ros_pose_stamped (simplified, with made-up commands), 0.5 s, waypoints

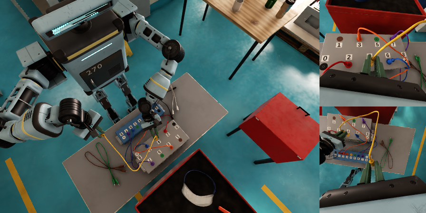R 431 -214 397, 25 8 -97, 36 -93 1, 11. L 560 2 175, 68 -18 -71, -26 -97 0, 11. Base. Camera 734 -132 1149, -29 26 -92, 63 77 2
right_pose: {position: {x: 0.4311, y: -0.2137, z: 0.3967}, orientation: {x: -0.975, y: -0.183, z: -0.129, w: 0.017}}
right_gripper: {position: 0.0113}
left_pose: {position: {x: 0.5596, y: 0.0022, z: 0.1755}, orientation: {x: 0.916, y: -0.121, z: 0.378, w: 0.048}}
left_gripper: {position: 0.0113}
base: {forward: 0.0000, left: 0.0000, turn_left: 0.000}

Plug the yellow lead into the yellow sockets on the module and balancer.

right_pose: {position: {x: 0.4321, y: -0.2094, z: 0.4047}, orientation: {x: -0.973, y: -0.176, z: -0.149, w: 0.019}}
right_gripper: {position: 0.0000}
left_pose: {position: {x: 0.5580, y: 0.0034, z: 0.1675}, orientation: {x: 0.913, y: -0.116, z: 0.389, w: 0.050}}
left_gripper: {position: 0.0002}
base: {forward: -0.0006, left: 0.0003, turn_left: 0.000}
